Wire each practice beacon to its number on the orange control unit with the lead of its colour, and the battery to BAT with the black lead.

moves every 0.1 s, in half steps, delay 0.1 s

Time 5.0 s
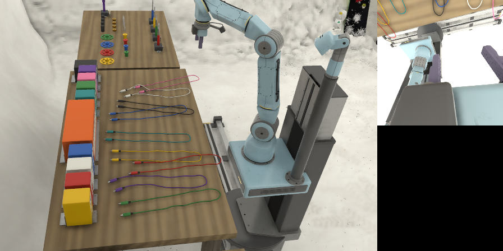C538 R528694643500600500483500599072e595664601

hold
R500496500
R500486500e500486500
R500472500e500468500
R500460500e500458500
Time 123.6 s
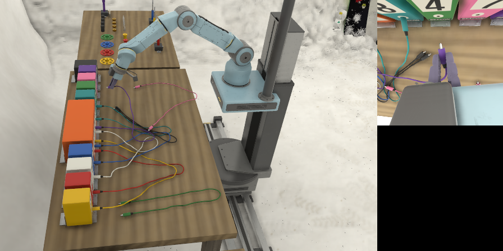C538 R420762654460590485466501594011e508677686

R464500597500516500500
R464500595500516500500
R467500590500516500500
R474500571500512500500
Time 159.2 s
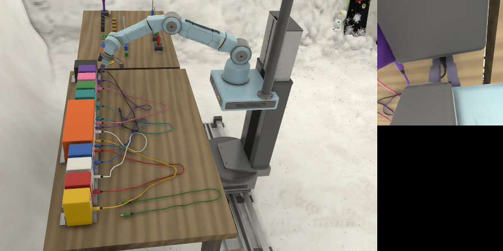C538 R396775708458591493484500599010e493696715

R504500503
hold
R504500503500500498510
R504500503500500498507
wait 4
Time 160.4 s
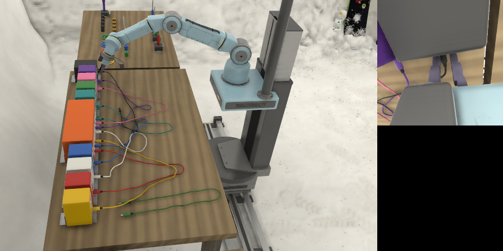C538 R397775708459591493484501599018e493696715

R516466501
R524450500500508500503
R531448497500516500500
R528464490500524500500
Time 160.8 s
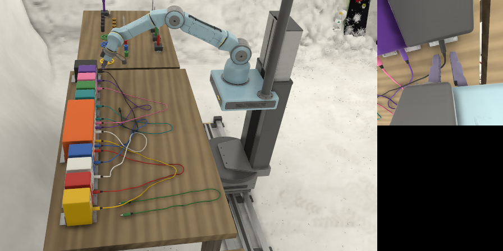C538 R402765708458591495490501599021e498686713

R521488485500532500500
R515502482500536498500
R515500484500536500500
R516500486500534500500
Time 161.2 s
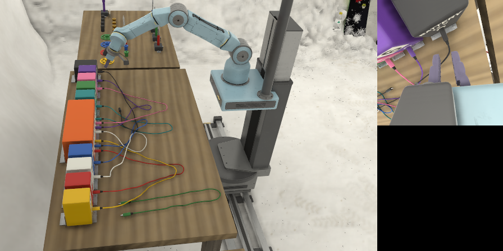C538 R406764705458591506515501599021e501682702

R517502484500534500500
R515502484500536500500
R517500484500536500500
R517500484502536498500
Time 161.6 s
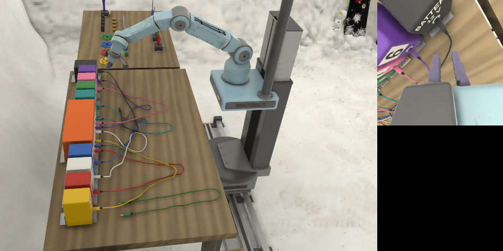C538 R409764702461591515538501592021e503682694

R517500484502536498500
R515502484500534500500
R517502484500534500500
R517500484500536500500
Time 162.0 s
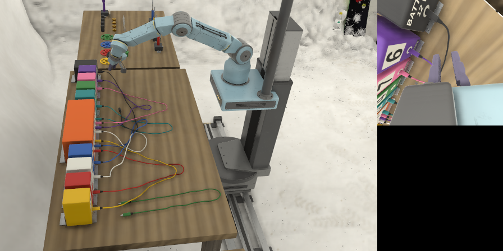C538 R413764698468591527564500576021e505686681

R517500483500536500500
R519502485500536500500
R517502483500536500500
R517500484500534500500
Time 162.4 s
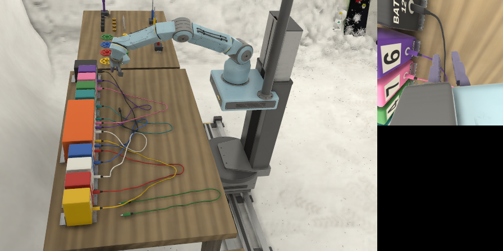C538 R417764694476591535583501556021e506690674

R517500484500534498500
R519500485500534498500
R517504483500532500500
R512500488500526500500
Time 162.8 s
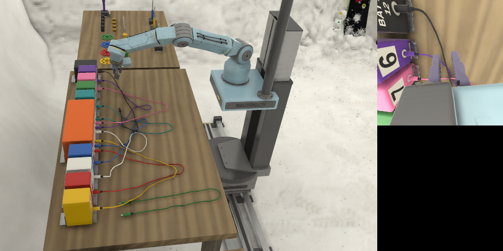C538 R420764691485591539593500536021e507693671

R507500493500518500500
R505502497
hold
hold
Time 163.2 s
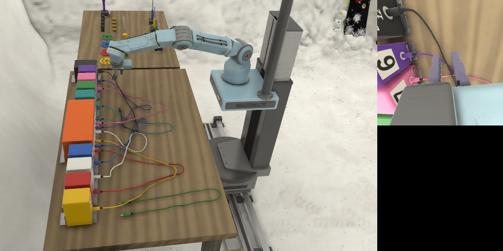C538 R422764690489591541597501525021e507696669

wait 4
R500498498
hold
hold
hold
B500503500
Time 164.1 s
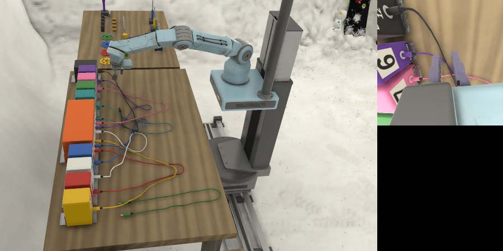C538 R422764690489591541597500525021e507696669

B500512500
B499523500
B499534500
B501544500
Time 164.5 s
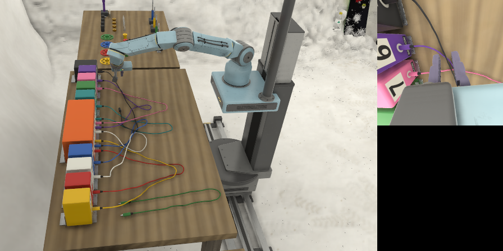C538 R424764681489591540597501525021e508695660

B500552500
B499559500
B500561500
B500562500
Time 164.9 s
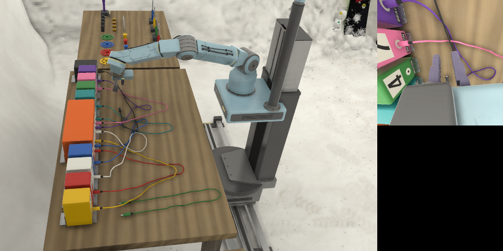C538 R428764656489591541597500525021e513695636

B500561500
B500557500
B500548500
B500540500
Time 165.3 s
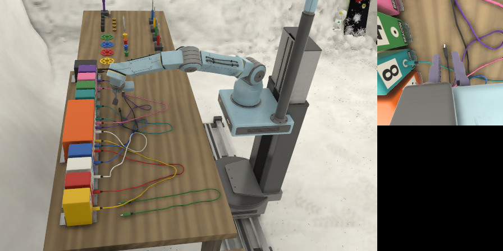C538 R432764632489591541597500525021e517696611

B500530500
B500519500
hold
hold
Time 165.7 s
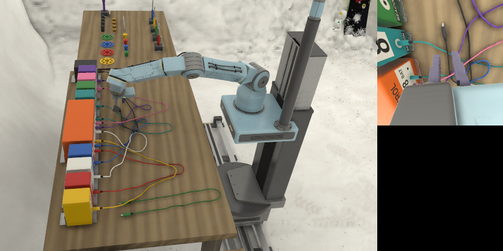C538 R434764622489591541597500525021e518696602

hold
hold
hold
hold
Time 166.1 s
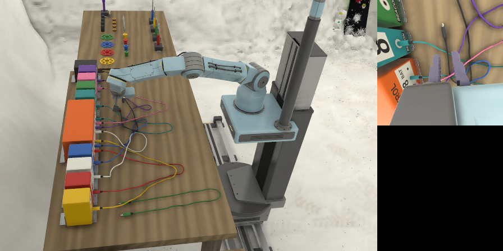C538 R434764623489591541597500525021e518696603

R499516508500498500500
R497538520
R497562532500496500500
R496574538500494500500
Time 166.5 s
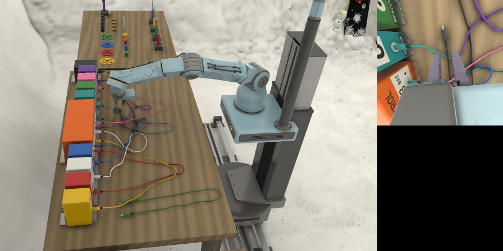C538 R433770626488591541596501526021e517697603

R496566536500494500500
R496552528500496500500
R497534516
R499520508500498500500
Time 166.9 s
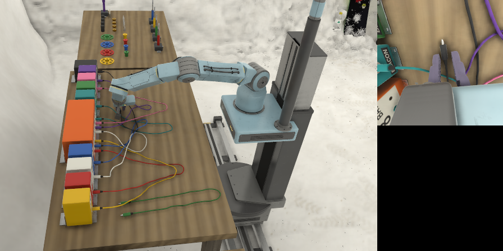C538 R432784633487591540595500530021e513703606

R499508504
hold
R500500500
R500500500500500500479
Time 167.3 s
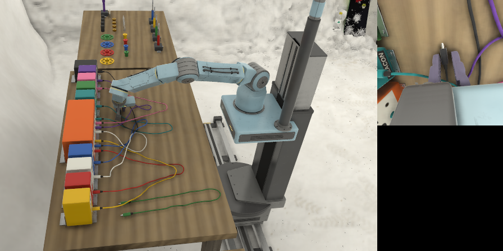C538 R432785634487591540595500531021e513704606

hold
R500500500
hold
hold
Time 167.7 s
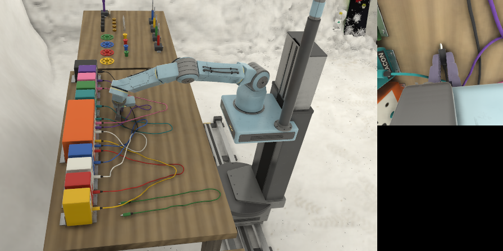C538 R432785634487591540595500531011e513704606

hold
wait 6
R500482502
R500460502
R500434500
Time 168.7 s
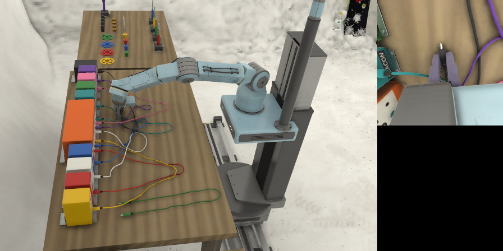C538 R432783634487591540595500531011e513703606

R499418496500496500500
R495420491502486500500
R492438487502474500500
R491466482500466500500
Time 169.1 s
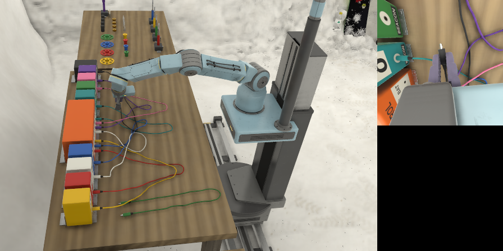C538 R432767633485591540594500535011e517694607

R491488480500466500500
R489500480500466500500
R489500480500464500500
R489500480500464500500
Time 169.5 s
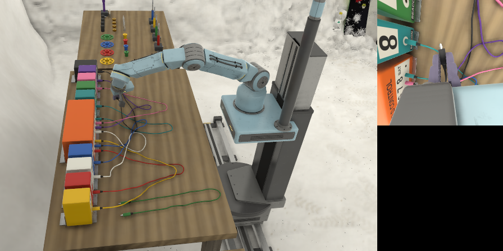C538 R429763628475590535581500558011e519688608

R489500478500464500500
R489500478500464500500
R491500478500464500500
R491500480500464500500
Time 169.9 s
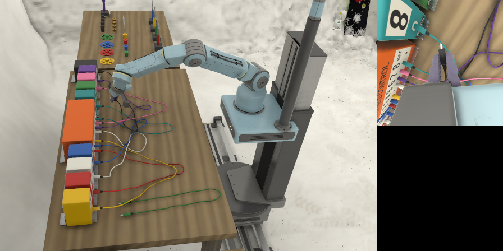C538 R427763624467590527562500578011e520684610

R489500478500464500500
R489498478500466500500
R491498478500466500500
R491500478500464500500
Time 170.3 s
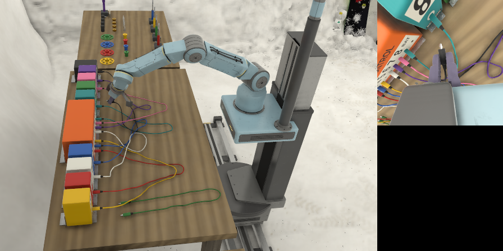C538 R425763618460590516536499593011e519681616

R491500480500464500500
R491500480498464500500
R491500478498464500500
R491500478500466500500
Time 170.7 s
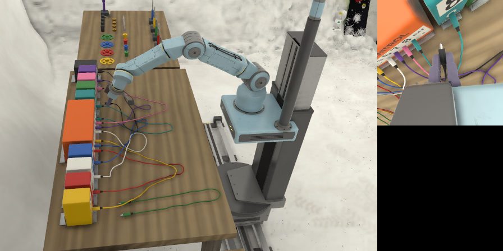C538 R423763614458591504509500600011e517680623

R493500479500468500500
R494500485500474500500
R495500491500482500500
R499500494500490500500
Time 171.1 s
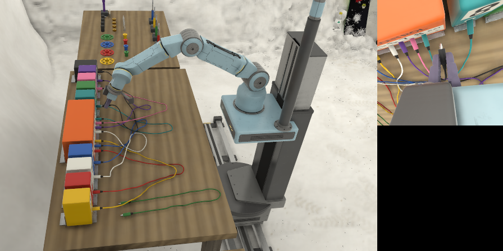C538 R421763610458591495487500599011e515681627

hold
hold
hold
R498514500500500502500
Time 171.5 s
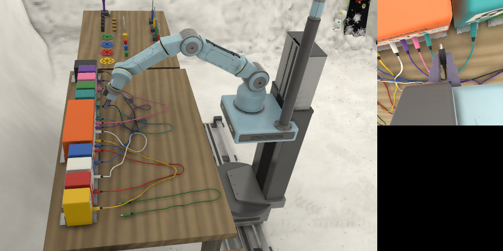C538 R421763609458591494484500599011e515681627

R496532499499500504500
R494548499497500506500
R492552499497500508500
R484542497
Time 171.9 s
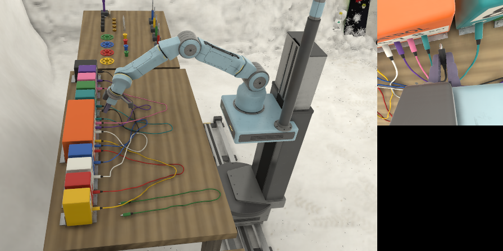C538 R420772609454589492484500599011e513685627

R479524494500500502500
R476510496500500502500
R480502497
R482500497
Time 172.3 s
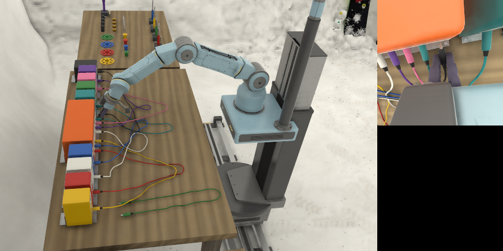C538 R415775608453588492484501599011e510691627

R480500497
R478502496
R476502496
hold
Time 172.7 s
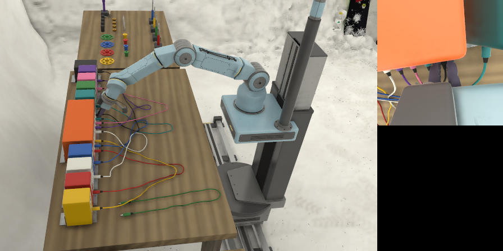C538 R413775608454589492485501599011e508695626

hold
R494500499
R502500500
R504500501
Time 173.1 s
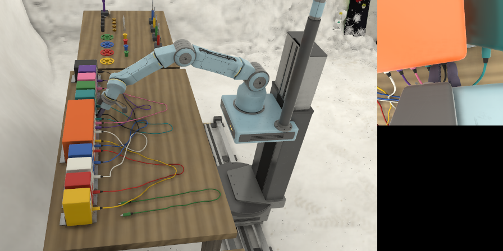C538 R413775608453588492484500599011e509693627

hold
R506500501
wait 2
R506500501500500498510
R506500501500500498507
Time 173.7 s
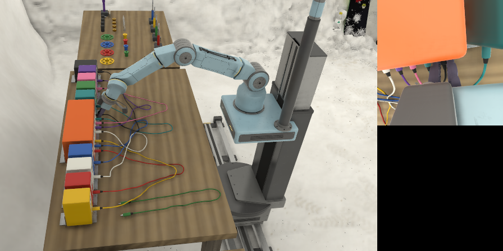C538 R413775608453588492484501599011e509693627

hold
hold
R502498500
R506486499
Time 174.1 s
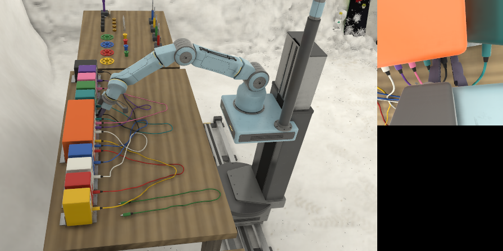C538 R414775608453588492484501599018e509693627

R514470498
R532454493500500500503
R547448485
R560462465500496498500
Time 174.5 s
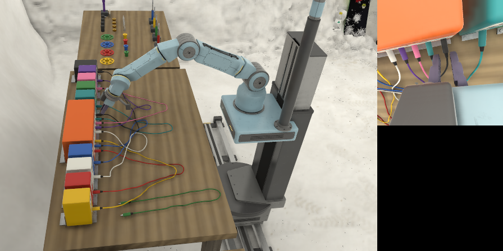C538 R420766606453588492484501599021e515682626

R566484444501494496500
R567496434501494496500
R570498432503492496500
R572500433501492496500
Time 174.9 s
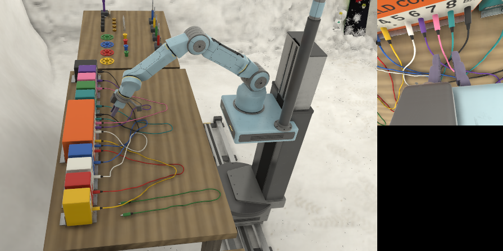C538 R436764593456589490479500598021e524673618

R569500434500494498500
R567500436500494498500
R565500438501494496500
R548500453501496496500
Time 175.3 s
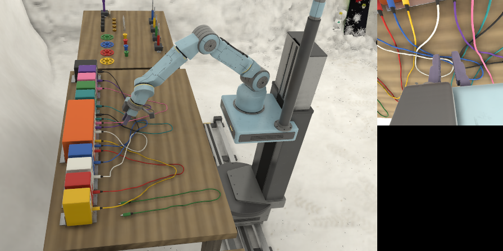C538 R450764579458590488474501597021e532668610

R534500467
R514500486500498500500
R505500495500498500500
hold
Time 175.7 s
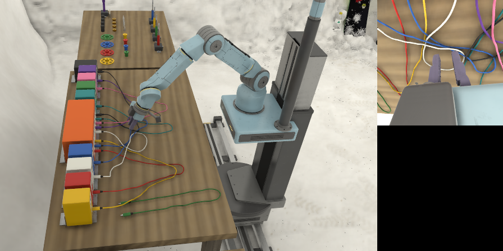C538 R455764574459590488473501596021e535667607

hold
hold
B500505500
B500514500
B500524500
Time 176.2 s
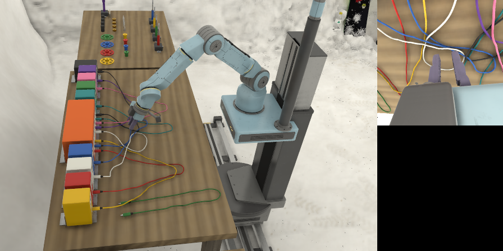C538 R455764574459590488473501596021e535667605

B500534500
B500542500
B500550500
B500556500
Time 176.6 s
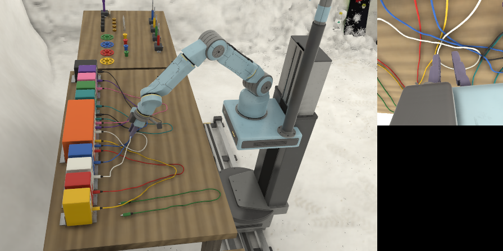C538 R458764558459590488473501596021e538667587

B500561500
B500563500
B500565500
B499564501
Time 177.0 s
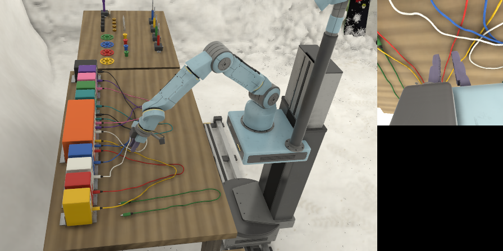C538 R462764531459590488473500596021e543667560

B499562501
B501559500
B501555500
B499549500
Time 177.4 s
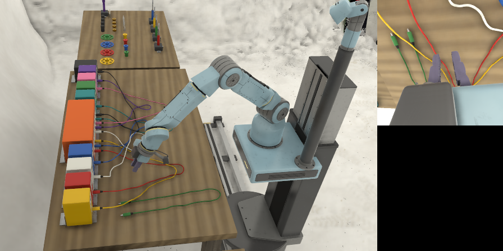C538 R467764507459590488473500596021e547667539

B499541500
B500533500
B501524500
B500514500
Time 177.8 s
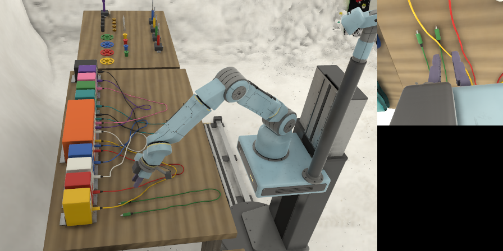C538 R470764487459590488473500596021e550667518

hold
hold
hold
hold
